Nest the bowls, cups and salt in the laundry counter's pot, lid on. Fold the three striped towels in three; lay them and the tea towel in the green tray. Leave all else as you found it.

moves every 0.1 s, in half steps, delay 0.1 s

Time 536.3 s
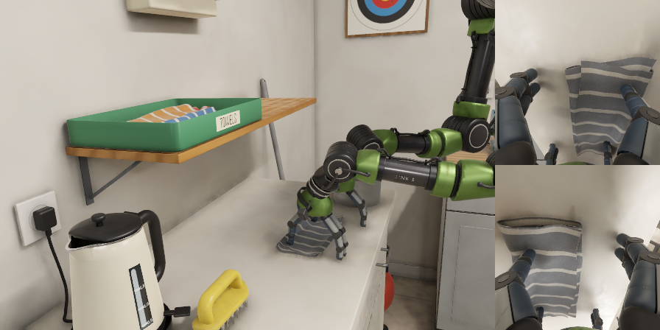C515 R563616523503600499595497468118t500429644i512564646m488565647e659564546 L540617483503600498419503558120t500572643i512435646m488435646e635564448

R512502498t500507502 L511502494500500500500t500491503
R510502497t500507502 L511502494t500492502
R510502497 L512504493498500501500t500493502
R512502498500500500500t500505501 L512504493t500494502
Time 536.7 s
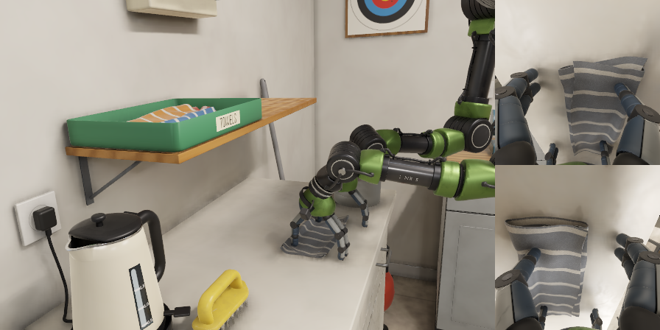C515 R564616522502600499595498468112t500435645i512564647m488564647e661564546 L541617482502600499419502558113t500565645i512435646m488436646e637564448

R513502497 L512504493
R513502497 L512504496500500500500
R513502497 L512504496
R510502497500500500500t500502501 L511504494
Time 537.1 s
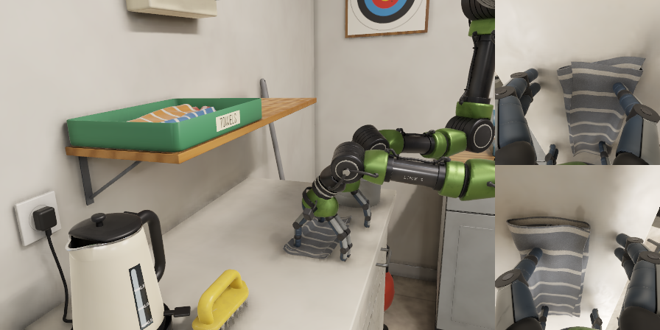C515 R565616522501600499595499468110t500437646i512564647m488564647e662564547 L542617481500600500419500558111t500564646i512435646m488436646e639564447

R510502497t500501501 L512504493
R512502496 L512504493t500497500
R513502497 L512504493
R513502497t500501500 L512504493t500498500
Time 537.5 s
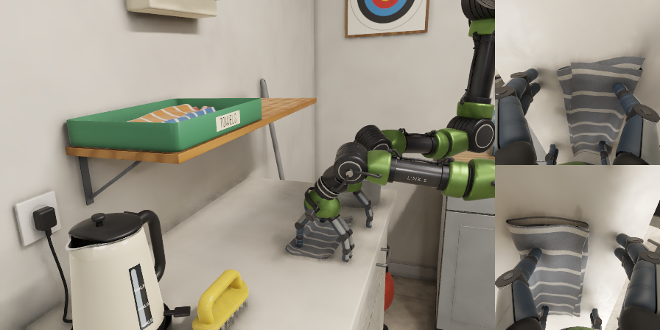C515 R567616521501600499595499468111t500435646i512564647m488564647e664564547 L543617481500600500419500558111t500563646i512435646m488436646e641563447

R512502498 L511504494
R512502498 L511502494
R512502498 L511502494t500498501
R512502498 L512502493t500498501
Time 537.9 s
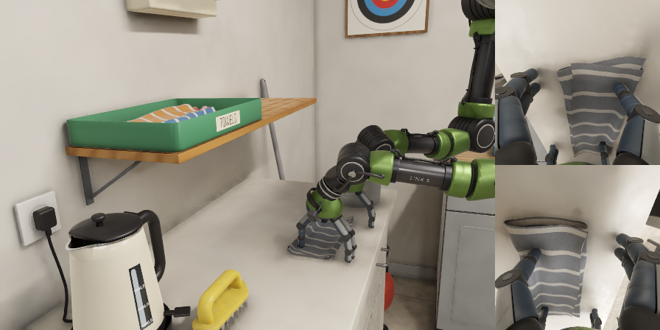C515 R568616521501600499595499468112t500435645i512564647m488564647e664565547 L544617480500600500419500558112t500564645i512435646m488436646e642563447

R512498498 L512498493t500498501
R513492497 L512494493t500498501
R513482497 L511484494
R512472496 L511474494
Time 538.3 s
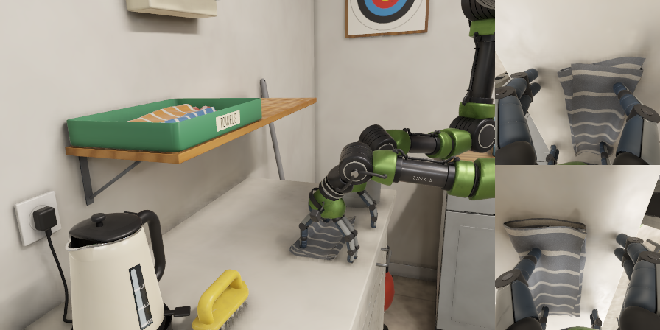C515 R570616521501600499595499468111t500436646i512564647m488564647e666565548 L546616479501600499419501558111t500564646i512435646m488436646e643563446

R510462497t500500499 L509464495500500500500
R509460498t500499500 L509460495t500502499
R507468499 L506468498
hold
